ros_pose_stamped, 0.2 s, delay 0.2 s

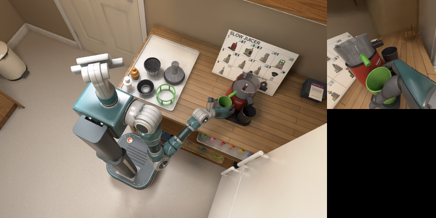R 449 -452 900, 82 6 -56, 8 -100 0, 96, tips 15 -12 123, 21 105 124, 4 106 125, -12 107 122, -28 104 102. Base. Camera -212 -374 2151, 35 17 -92, 43 -90 0
pose: {position: {x: 0.4487, y: -0.4524, z: 0.8999}, orientation: {x: -0.884, y: -0.032, z: -0.467, w: 0.019}}
gripper: {position: 0.0960}
thumb: {thumb_x: 0.0147, thumb_y: -0.0123, thumb_z: 0.1226}
index: {index_x: 0.0207, index_y: 0.1051, index_z: 0.1244}
middle: {middle_x: 0.0044, middle_y: 0.1064, middle_z: 0.1254}
ring: {ring_x: -0.0123, ring_y: 0.1068, ring_z: 0.1218}
little: {little_x: -0.0285, little_y: 0.1044, little_z: 0.1020}
base: {forward: 0.0000, left: 0.0000, turn_left: 0.000}

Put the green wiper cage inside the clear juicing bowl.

pose: {position: {x: 0.4329, y: -0.4537, z: 0.9231}, orientation: {x: -0.884, y: -0.032, z: -0.466, w: 0.019}}
thumb: {thumb_x: 0.0148, thumb_y: -0.0125, thumb_z: 0.1235}
index: {index_x: 0.0208, index_y: 0.1062, index_z: 0.1248}
middle: {middle_x: 0.0045, middle_y: 0.1066, middle_z: 0.1253}
ring: {ring_x: -0.0122, ring_y: 0.1064, ring_z: 0.1219}
little: {little_x: -0.0284, little_y: 0.1045, little_z: 0.1020}
